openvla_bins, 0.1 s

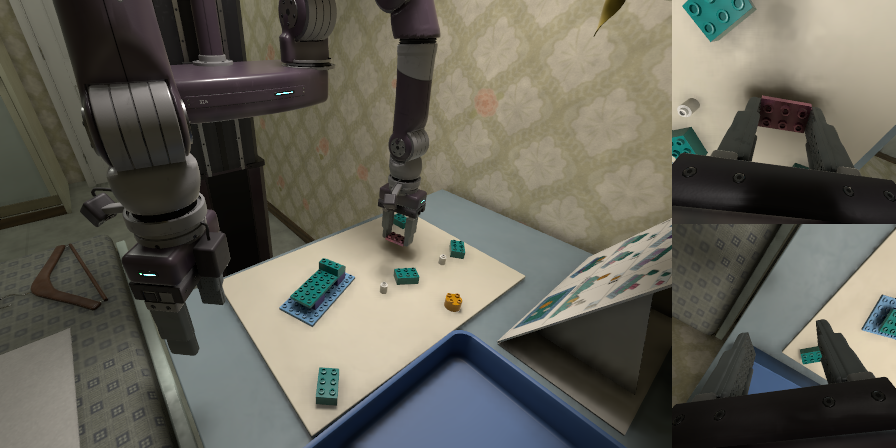R -161 110 382, -1 85 53, 10 -52 84, 64. L 148 28 778, 0 86 52, -78 -32 53, 47. Base. Camera 1269, 1 -85 -53

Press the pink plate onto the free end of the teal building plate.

128 128 128 128 128 128 174 115 129 114 129 126 128 100 128 128 128
